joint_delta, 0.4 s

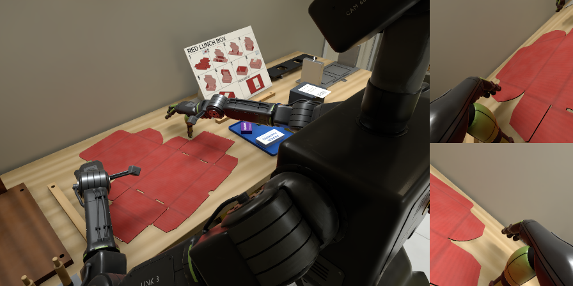R joints 56 16 -50 48 26 -27 25, 754 -151 837, 42 8 -90, 89 16 43, 96, tips 12 -11 123, 21 106 124, 4 106 125, -13 107 122, -28 104 102. L joints 38 32 -36 79 35 -41 11, 656 220 832, 34 -9 -94, -90 25 -35, 96, tips 12 11 123, 21 -106 124, 4 -106 125, -13 -107 122, -28 -104 102. Torso joints 401. Base. Camera -106 433 1482, 61 -54 -58, -68 -73 -3

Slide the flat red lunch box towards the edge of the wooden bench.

R444578500660520442501500t505499500i500500500r500500500 L456502517566447488544500t507501500r500500500 B500500500
